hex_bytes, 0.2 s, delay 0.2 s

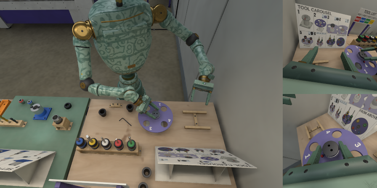R 63 828 456, 75 57 -32, -40 0 -92, 56. L 323 743 484, -30 40 -87, -95 -1 33, 75. Base. Camera 971, -2 81 59, 100 3 0

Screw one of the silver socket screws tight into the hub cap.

8137FD7BC800800800664800800800800800800518800800800
